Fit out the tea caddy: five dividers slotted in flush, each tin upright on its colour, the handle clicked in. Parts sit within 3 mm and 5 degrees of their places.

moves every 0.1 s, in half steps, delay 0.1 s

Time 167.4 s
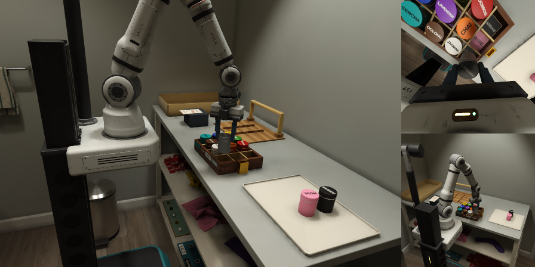C521 R528592479499600500592501461048e477456480

R500528500
R500524500
R500526500
R500532500
R500536500
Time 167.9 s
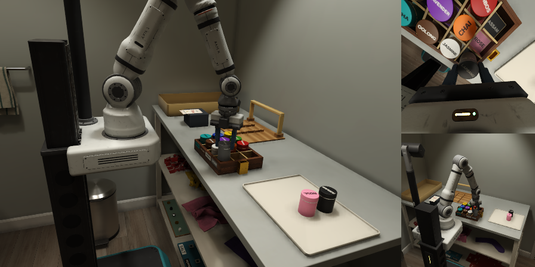C521 R529600479500600500592500461048e484459479

R500536500
R500530500
R497522501
R500512500
hold
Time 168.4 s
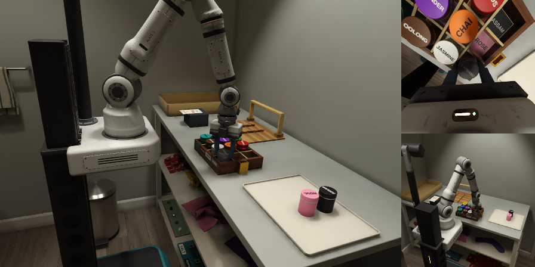C521 R529608479500600500592500461048e491464479

hold
R500502500500500500517
hold
hold
hold
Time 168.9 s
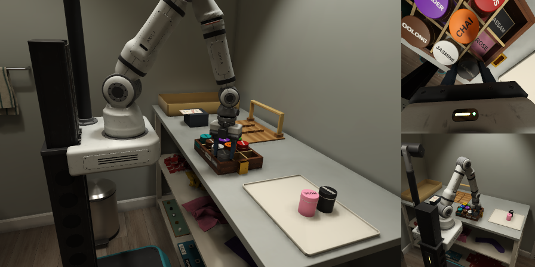C521 R529609479499600500592500461057e492464479

hold
hold
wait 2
R502474497
R507448493
R521424476
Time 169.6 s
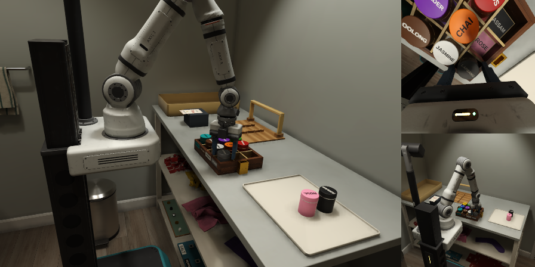C521 R529607479499600500592501461065e490463479

R535414459
R554422438
R565438425
R572458418
R577472414
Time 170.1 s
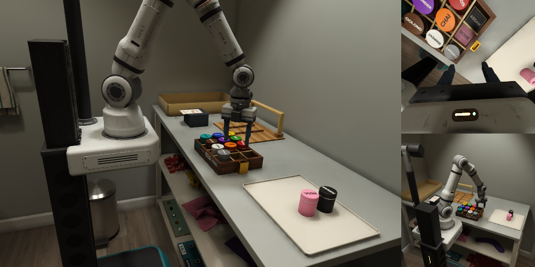C521 R539588467500600500592500461065e480458474

R578482413
R579488411
R578494410
R578500410
R579508411
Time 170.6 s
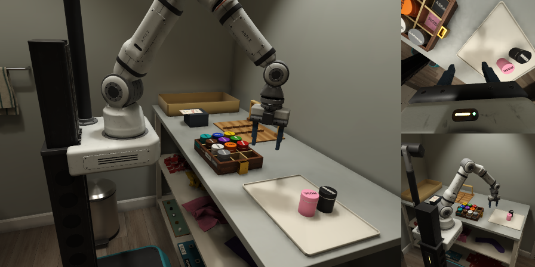C521 R560583445499600501592501461065e490465464

R579516411
R577528414
R571542420
R555562436
R540572455
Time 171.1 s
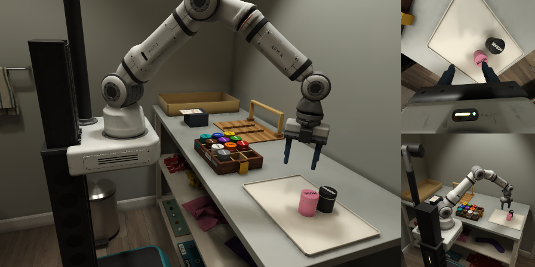C521 R579588422499600501592501461065e506482451

R523562477
R508542491
R501520498
hold
hold
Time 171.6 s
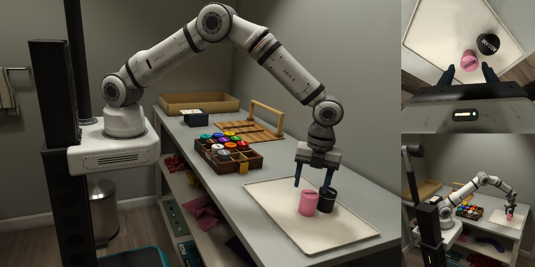C521 R585601416499600500592501461065e513493446

hold
hold
R501514498
R505530496
R505538496
R503532499498500499478
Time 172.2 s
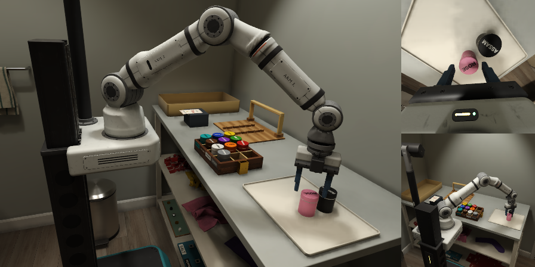C521 R586605415500600500592500461065e514495446

R499520502
R499510502
hold
hold
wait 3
R498478499
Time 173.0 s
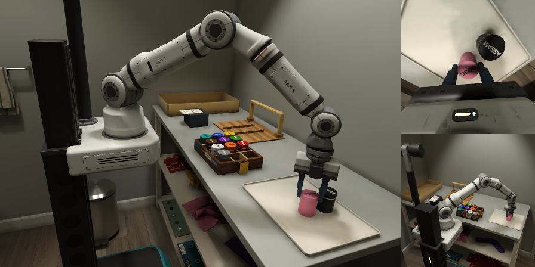C521 R586609416500600500592500461048e515497445

R496452502
R484424523
R469416549
R455430574
R444452590502500501500
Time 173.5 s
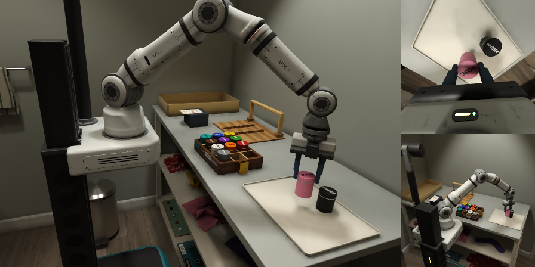C521 R582594422501600499592499461048e510487450

R438474598
R437484600
R437492600
R437494600
R436498602
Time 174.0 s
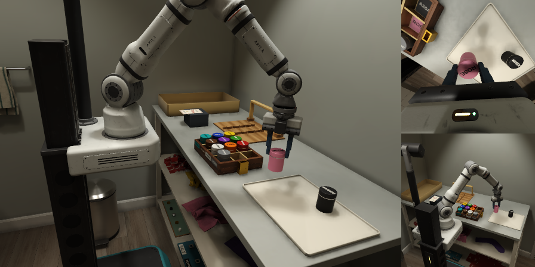C521 R566589447500600500592500461048e498471463

R436498602
R436498602
R437498600
R442500593
R449500583
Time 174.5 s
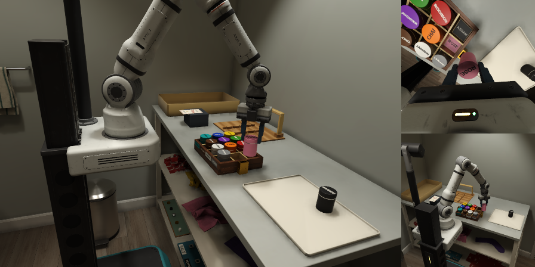C521 R549588473500600499592500461048e487462476

R461500561
R477500538
R489500517
hold
hold
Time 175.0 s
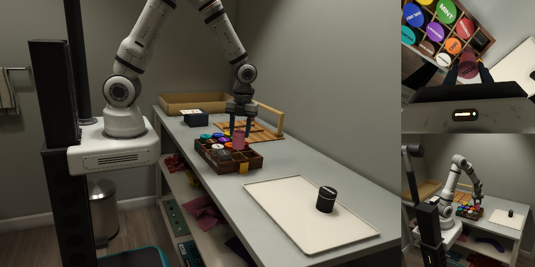C521 R542589485500600500592500461048e482459482

hold
hold
R500514500
R502528501
R502536501
R500532500
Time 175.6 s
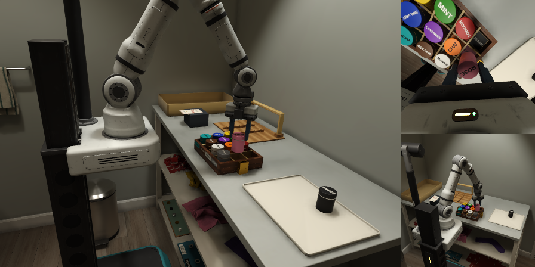C521 R542592485500600500592500461048e484460482

R497528501
R498524499
R500526500
R500532500
R500536500
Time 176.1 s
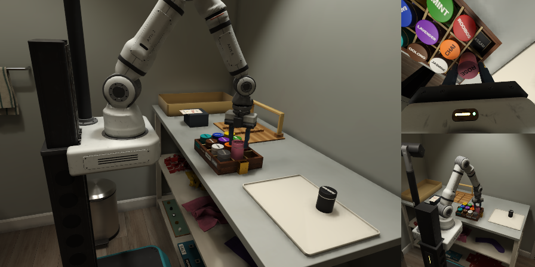C521 R542600485500600500592500461048e490463482

R500538500
R500530500
R500522500
hold
hold
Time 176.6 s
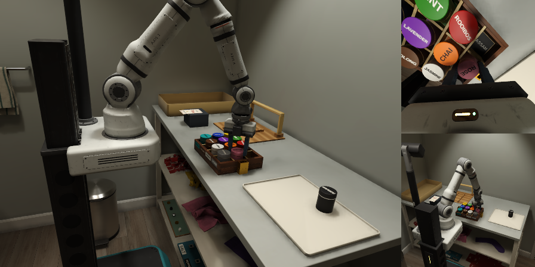C521 R542608485500600500592500461048e497468483

hold
R500502500500500500516
hold
hold
hold
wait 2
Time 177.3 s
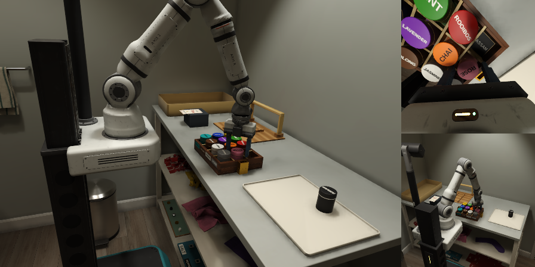C521 R542608485500600500592500461064e497468483

hold
hold
R500474500
R502448497
R516424480
R537418460
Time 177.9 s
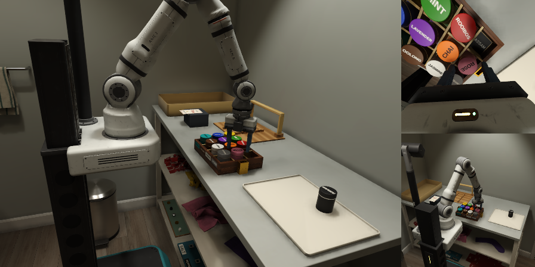C521 R543601485500600500592500461064e493465482

R559430438
R570452424
R576472416
R580484414
R581492412
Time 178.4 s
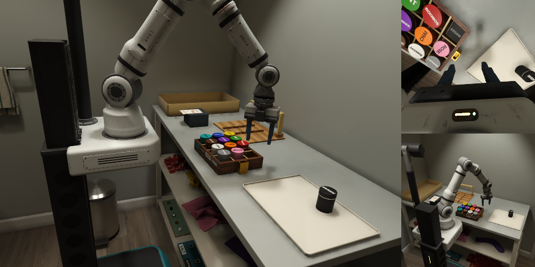C521 R559587467500600500592501461064e491464475

R581496412
R581498412
R581500412
R581506412
R580512414
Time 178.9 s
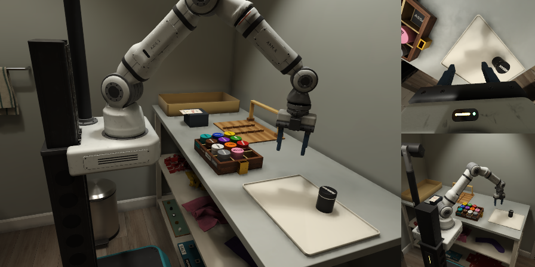C521 R580586444499600500592501461064e503475464

R579520416
R575530418
R565546428
R551558445
R530554470
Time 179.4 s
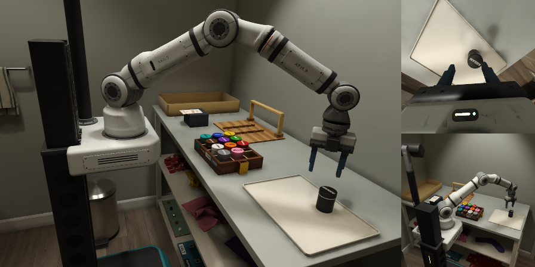C521 R599594424499600500592501461064e517496452

R513538487
R502518497
hold
hold
hold
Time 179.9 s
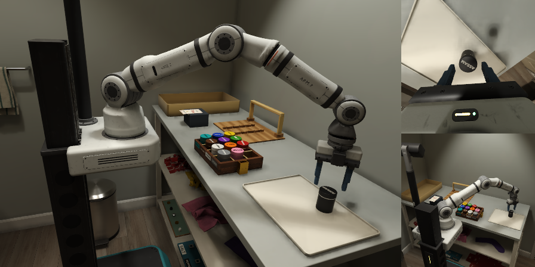C521 R602601421500600500592500461064e521505449

hold
R500516500
R498532499
R498540499
R498534499500500500478
R498522499
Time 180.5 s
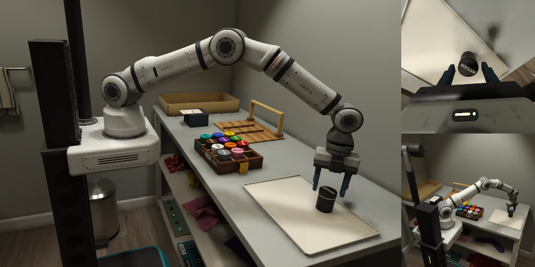C521 R601607421500600500592500461064e522508449

R498510499
R500504500
hold
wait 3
R498478503
R494450508
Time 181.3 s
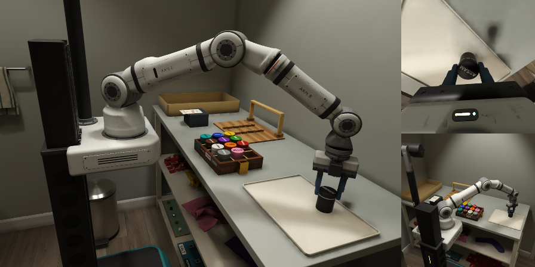C521 R601609421500600500592500461048e523509448

R485418522
R475406536
R464408557
R454424572
R444440583
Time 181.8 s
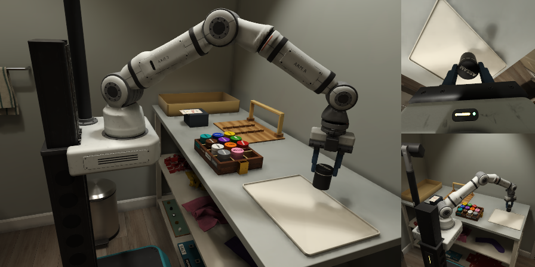C521 R597591428500600500592500461048e516493454

R441454588
R437466593
R437474597
R437482597
R437486597
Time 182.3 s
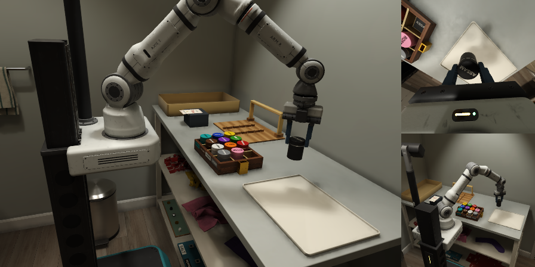C521 R581580451500600500592500461048e502474467

R437492597
R437496597
R435506596
R437514593
R445532581
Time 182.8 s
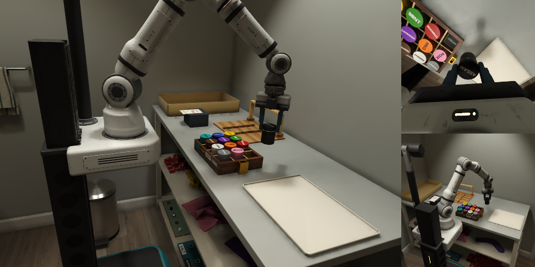C521 R565578476500600500592500461048e490463478

R459546564
R475548536
R490536515
R498518503
hold
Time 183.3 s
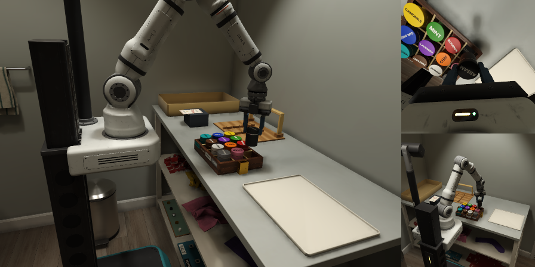C521 R555589490500600500592500461048e491464484

hold
hold
hold
R500514500
R500530500
R500538500
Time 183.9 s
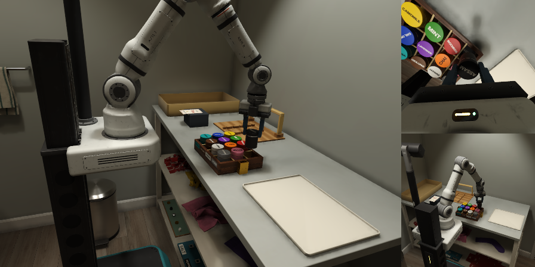C521 R555591490500600500592500461048e491464485

R500534500
R498528499
R500522500
R500526500
R500532500
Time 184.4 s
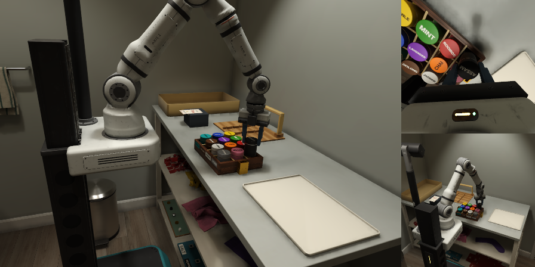C521 R555599490500600500592500461048e496468485

R500536500
R500536500
R500530500
R498522499
R500512500
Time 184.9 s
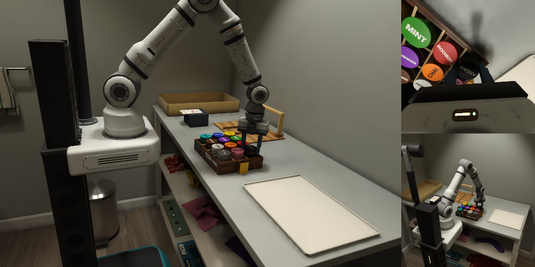C521 R556608490500600500592500461048e502473485

hold
hold
R500502500500500500516
hold
hold
hold
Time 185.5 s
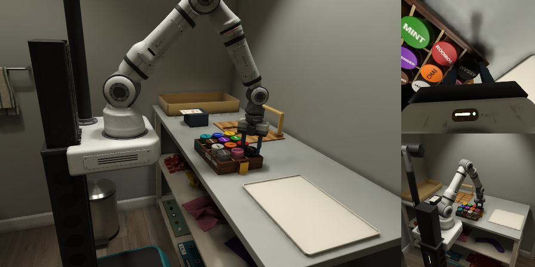C521 R556609490500600500592500461053e503473485

hold
hold
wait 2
R500488500
R500474500
R498460499
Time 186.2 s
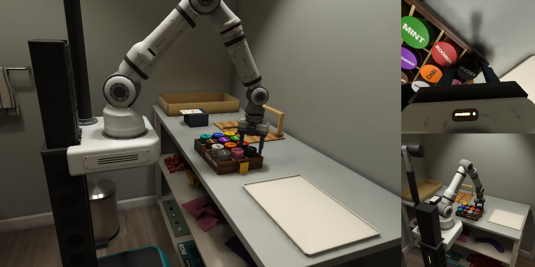C521 R556608490500600500592500461064e503473485

R498456499
R500464500
R502478501
R500490500
hold
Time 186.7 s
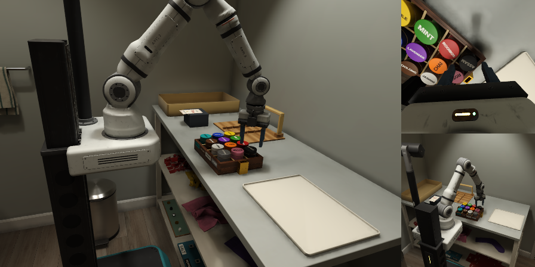C521 R555599490500600500592500461064e497468485

hold
hold
B501500500
B507500500
B516500500
R503502502 B524500500
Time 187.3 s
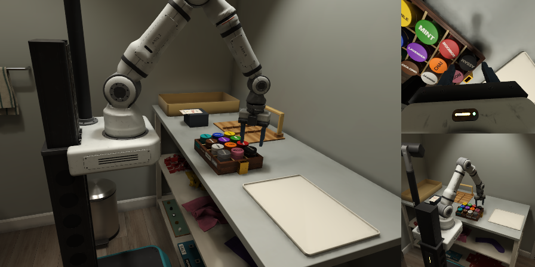C521 R556599490500600500592500461064e498468485

B526500500
B520500500
B510500500
hold
hold
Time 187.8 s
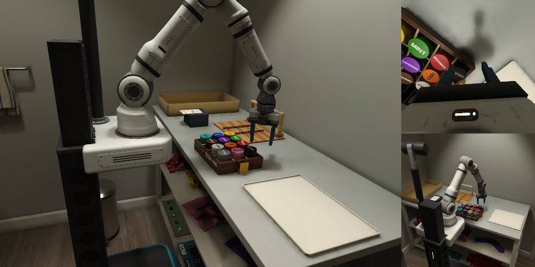C521 R566599494500600500592500461064e507468489

hold
hold
hold
R499496502
R502476508500494500500
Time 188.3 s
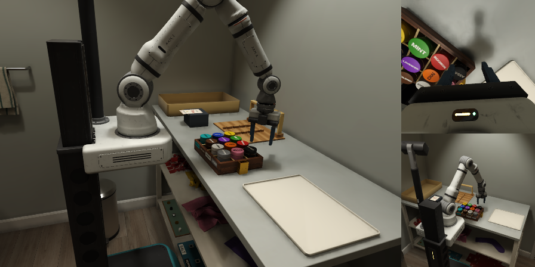C521 R566599494500600500592500461064e507468489

R505456521500488500500
R511444551500480500500
R516446583500474500500
R521460606500472500500
R522474614500472500482
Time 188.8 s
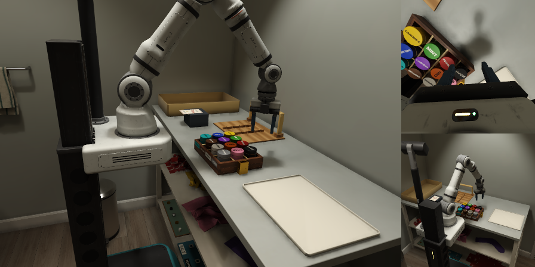C521 R568589504500600500596500473064e502465493

R524488615500472500500
R525494616500472500500
R525498616502472501500
R523500617502472501500
R523502617503472499500
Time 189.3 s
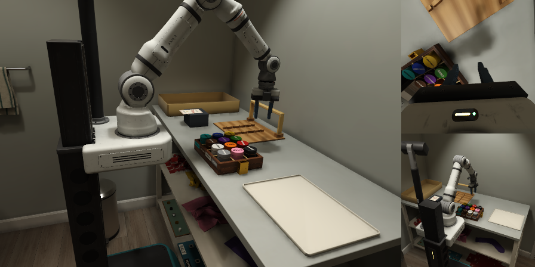C521 R574585534500600499600500498046e505470507

R523500617501472498500
R525500616501472498500
R524500615500472500500
R524500608500474500500
R522500597501476498500
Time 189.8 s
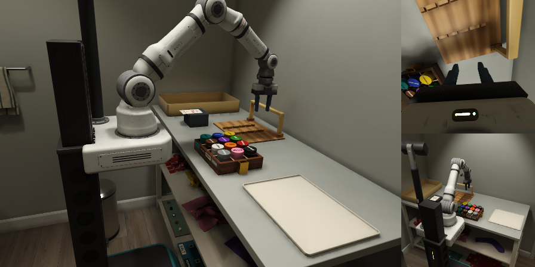C521 R580585565500600499597500524046e510481523

R515500571503482499500
R509500544503490499500
R504500519500496500500
R500498507500498500500
hold
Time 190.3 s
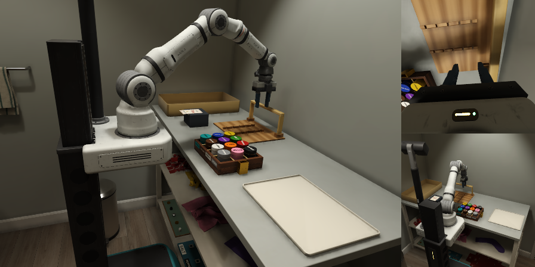C521 R583585581500600500593500537046e513490531

hold
hold
hold
hold
R516500523
R531500550
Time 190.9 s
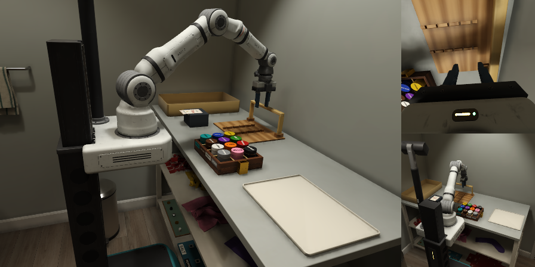C521 R583585581500600500593500537046e513490531

R546504575
R552504581
R540510566
R524520547
R509530526
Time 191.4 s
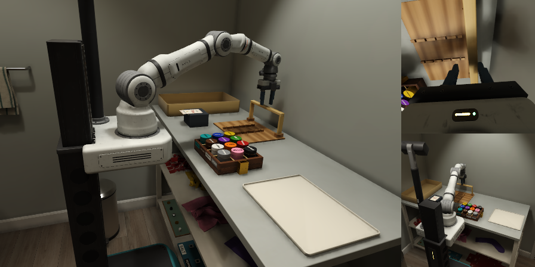C521 R593586598499600499593501537046e521512541

R502534511501500498460
R501528503501500498460
R500514500501500498460
R498506499
R500500500500500500464
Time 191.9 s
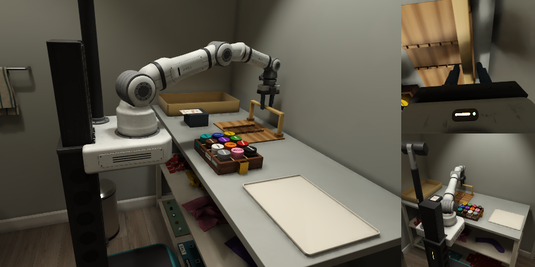C521 R594593601500600500593500537036e522520544

hold
hold
hold
hold
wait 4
R498474499
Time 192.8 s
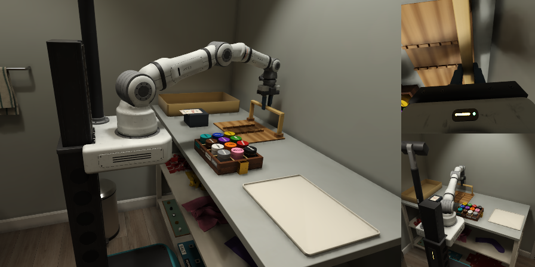C521 R594593601500600500593500537023e522520544

R498446496499500502500
R490416486499500504500
R480404469
R466408443498500503500
R452426422498500503500
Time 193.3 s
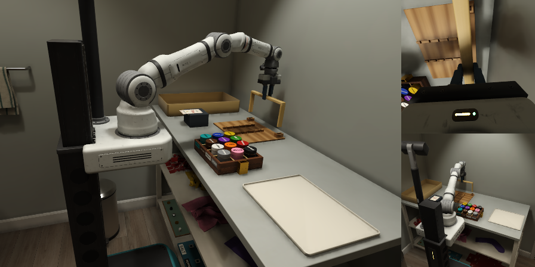C521 R591576597498600500593502537023e520511541

R443450409497500505500
R439464404
R437476400497500505500
R436482399498500506500
R437488397
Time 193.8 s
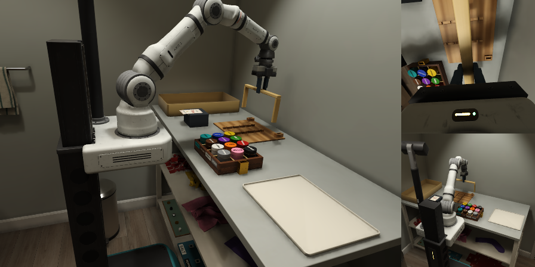C521 R577565573495600498593506537023e508480526

R437492397498500503500
R437496397497500505500
R437498397497500505500
R438500398497500505500
R438498398497500505500
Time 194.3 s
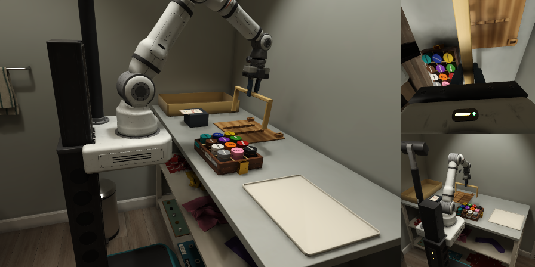C521 R561564546492600497593509537023e494464510

R437500397497500505500
R438502398497500505500
R438508398
R441516402499500504500
R446532413498500506500
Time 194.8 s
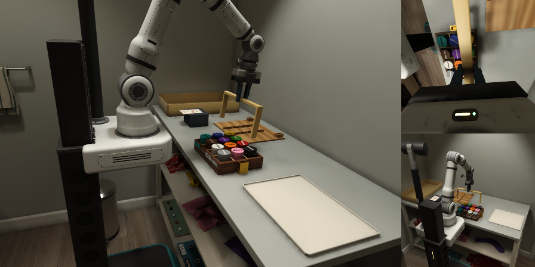C521 R545565520488599495592513537023e481454497

R456544429
R475542459
R489532481
R498518496
R500508500499500502500
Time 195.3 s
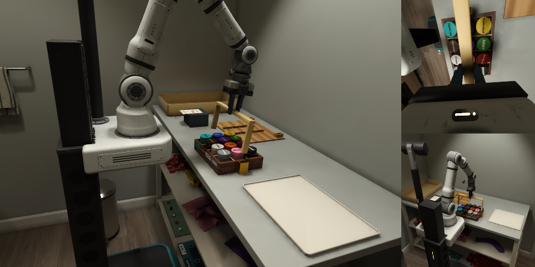C521 R537575507486599494592515537023e479453493

R500500500
hold
hold
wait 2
R499514502
R497528501
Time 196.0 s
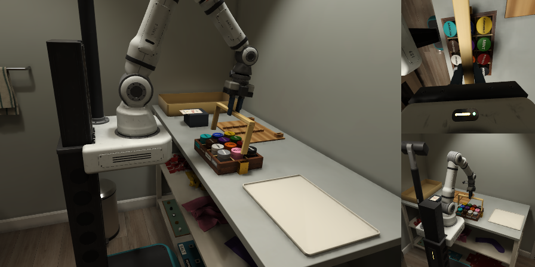C521 R537575507485599494592516537023e480454493

R497532501
R500526500
R500520500
R502514501
R503506502
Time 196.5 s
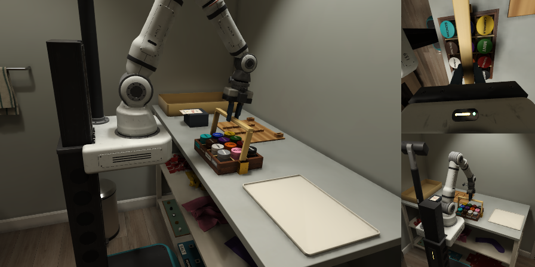C521 R537582507485599494592516537023e485456494

R505504503
R503506502501500496500
R497508501502500489500
R485508497506500484500
R479506495507500483500
